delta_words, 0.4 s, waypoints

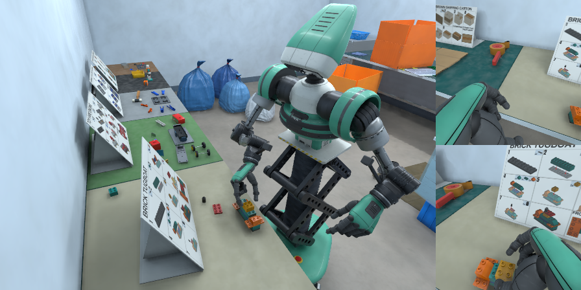R 110 665 719, 25 79 -55, -91 1 -41, 28, tips 15 17 124, 15 76 125, 7 44 67, -10 43 58, -22 42 53. L 338 600 552, -51 80 32, 54 0 84, 33, tips 15 -14 125, 15 -80 125, 7 -44 74, -10 -40 66, -21 -40 59. Base. Camera 754, 0 51 86, 100 0 0

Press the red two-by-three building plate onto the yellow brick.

R left 1 up 14 near 1 tipaway 0 open 5t500497500i500504500m499500507r500497507l501498505 L right 0 tipaway 0 close 1t500500500i500500500m500500500r500500500l500500499 B500500500
